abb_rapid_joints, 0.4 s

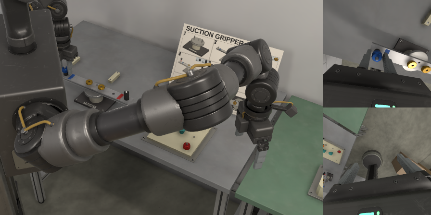R joints 126 25 -126 89 -72 32 148, 573 -268 418, 0 0 -100, 0 -100 0, 110. L joints 82 105 -125 116 -49 -15 147, 170 589 101, 0 0 -100, 79 -61 0, 34. Torso joints 940. Base. Camera 104 -1017 1311, 22 71 -67, 96 -26 3
T_ROB_R: MoveAbsJ [125.9,25.3,-126.3,88.7,-71.7,32.5,148.4], vmax, fine, tool0;
T_ROB_R: g_MoveTo 110.0;
T_ROB_L: MoveAbsJ [81.6,104.8,-124.7,115.6,-49.4,-15.1,147.1], vmax, fine, tool0;
T_ROB_L: g_MoveTo 33.6;
Set_torso [940.0];
Set_base [0.0,0.0,0.0];

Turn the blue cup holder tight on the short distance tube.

T_ROB_L: MoveAbsJ [81.5,104.8,-124.7,115.6,-49.2,-15.1,150.7], vmax, fine, tool0;
T_ROB_L: g_MoveTo 0.0;
Set_base [0.1,0.0,0.0];
